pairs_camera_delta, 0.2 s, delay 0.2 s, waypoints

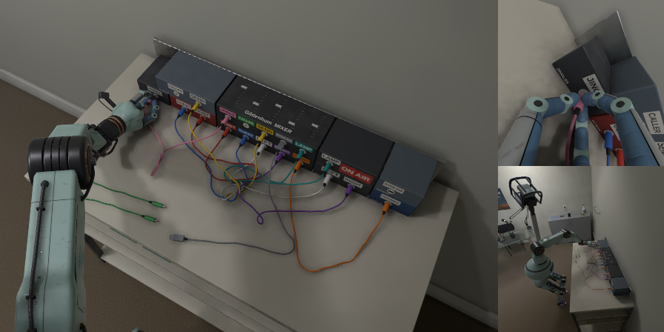R -299 -200 1306, 44 -55 71, 84 -1 -54, 5, tips 0 -11 144, 9 4 144, -9 7 145. Base. Camera 1046, 2 -52 -86

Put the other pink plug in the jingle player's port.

position x=+8 y=-10 z=+7 rotation rx=-0.3 ry=-0.2 rz=-0.6 grip=+19 thumb thumb_x=+0 thumb_y=+24 thumb_z=-16 index index_x=-29 index_y=-16 index_z=-26 middle middle_x=+31 middle_y=-19 middle_z=-27 | base forward=+0 left=+0 turn_left=+0.0
